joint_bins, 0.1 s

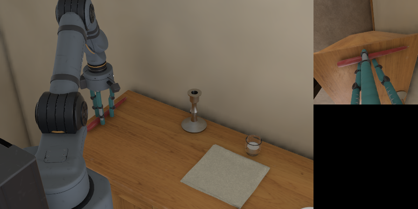R joints -38 7 51 93 -11 41 -102, 533 309 18, 0 0 -100, 85 53 0, 45. Torso joints 755. Base. Camera -369 -606 964, 65 49 -58, 58 -82 -4

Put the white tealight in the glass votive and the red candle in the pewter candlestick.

128 128 128 128 128 127 128 90 128 128 128 128
